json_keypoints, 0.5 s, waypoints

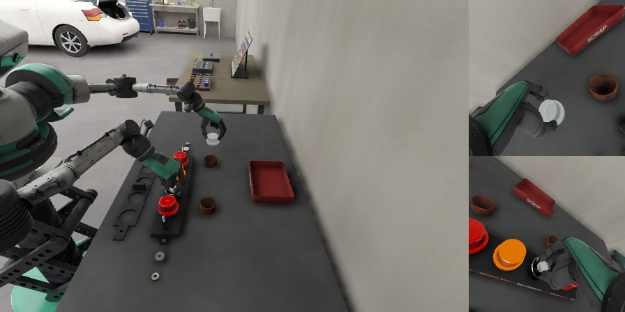R 528 -42 65, 1 1 -100, 99 -16 1, 13, tips 9 33 123, 26 62 125, 6 61 125, -10 43 55, -22 42 50. L 642 288 57, 0 0 -100, -100 0 0, 42, tips 15 -19 124, 24 -75 125, 6 -75 125, -10 -43 56, -22 -42 51. Base. Camera 690 -605 596, 5 81 -58, 100 -2 5
{"right": {"points": [527.0, -42.3, 184.8, 512.2, -39.0, 64.6, 544.7, -44.3, 65.0], "thumb": [9.4, 33.5, 123.2], "index": [25.6, 61.7, 124.9], "middle": [6.5, 61.1, 125.2], "ring": [-10.3, 42.9, 55.3], "little": [-22.3, 41.7, 50.4]}, "left": {"points": [641.9, 287.9, 177.3, 610.6, 287.7, 57.4, 672.4, 287.9, 57.2], "thumb": [14.6, -18.6, 124.2], "index": [23.5, -75.4, 125.5], "middle": [6.5, -75.4, 125.1], "ring": [-9.8, -42.9, 56.0], "little": [-21.8, -41.5, 50.9]}, "base": [0.0, 0.0, 0.000]}

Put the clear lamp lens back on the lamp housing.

{"right": {"points": [527.5, -40.2, 182.8, 519.0, -35.5, 62.7, 538.0, -43.7, 62.9], "thumb": [25.8, 63.4, 109.1], "index": [20.7, 41.9, 116.4], "middle": [5.6, 50.0, 121.1], "ring": [-10.5, 43.5, 55.9], "little": [-21.9, 41.7, 50.3]}, "left": {"points": [642.0, 287.4, 178.0, 618.8, 287.6, 57.9, 665.9, 287.5, 58.0], "thumb": [17.6, -49.6, 115.2], "index": [21.5, -58.4, 121.5], "middle": [5.5, -60.4, 121.1], "ring": [-9.9, -43.1, 55.8], "little": [-21.5, -41.6, 50.9]}, "base": [0.1, 0.7, 0.000]}
